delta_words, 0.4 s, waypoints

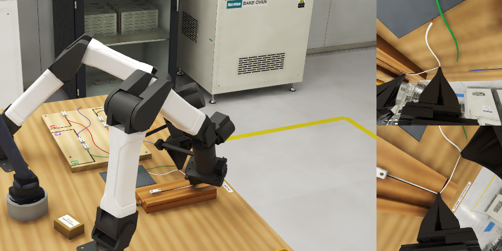R 56 883 1444, 13 90 41, 31 -43 85, 0. L 19 894 1546, 41 90 -16, 23 7 97, 0. Camera 914, 2 44 90, 100 -5 0

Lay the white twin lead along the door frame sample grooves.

L left 13 down 1 near 6 tipaway 0
